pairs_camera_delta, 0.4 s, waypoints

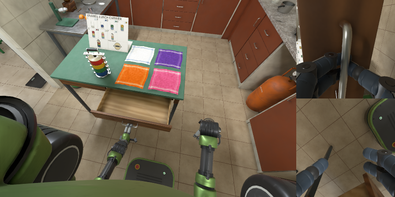R 331 218 797, 0 53 85, -67 63 -40, 50, tips 0 -34 146, 12 33 146, -12 33 147. L -137 206 957, 20 -70 68, -5 69 72, 0, tips 0 2 141, 12 -1 143, -12 0 143. Base. Camera 1653, 0 -53 -85

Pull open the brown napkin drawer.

R: position x=-1 y=+0 z=+0 rotation rx=+0.1 ry=+0.1 rz=+0.0 grip=+1 thumb thumb_x=+0 thumb_y=+0 thumb_z=+0 index index_x=+0 index_y=+0 index_z=+0 middle middle_x=+0 middle_y=+0 middle_z=-1 | L: position x=-7 y=+24 z=-15 rotation rx=-0.1 ry=+0.0 rz=+0.0 grip=+1 thumb thumb_x=+0 thumb_y=-26 thumb_z=-19 index index_x=+0 index_y=+21 index_z=-13 middle middle_x=+0 middle_y=+21 middle_z=-13 | base forward=+1 left=+0 turn_left=-0.1
